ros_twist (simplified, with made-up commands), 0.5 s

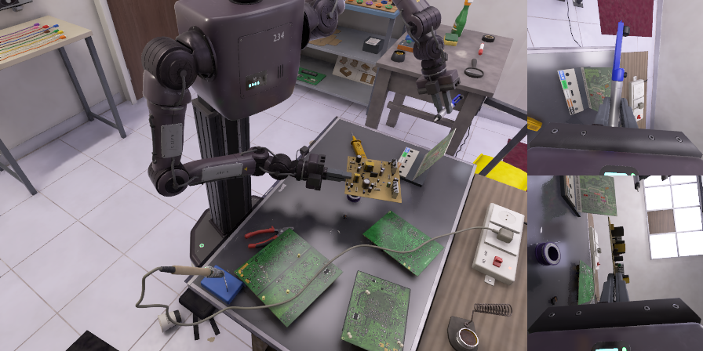R 348 154 134, 78 62 2, -1 -1 100, 2. L 393 539 243, 50 16 -85, 85 10 52, 18. Base. Camera 768 -493 847, -57 44 -70, 61 79 0

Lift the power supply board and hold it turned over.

right_twist: {linear: {x: -0.001, y: 0.000, z: 0.000}, angular: {x: 0.00, y: 0.00, z: 0.00}}
right_gripper: {position: 0.000}
left_twist: {linear: {x: -0.001, y: 0.000, z: 0.000}, angular: {x: 0.00, y: 0.00, z: 0.00}}
left_gripper: {position: 0.000}
cmd_vel: {linear: {x: -0.004, y: 0.000}, angular: {z: 0.001}}
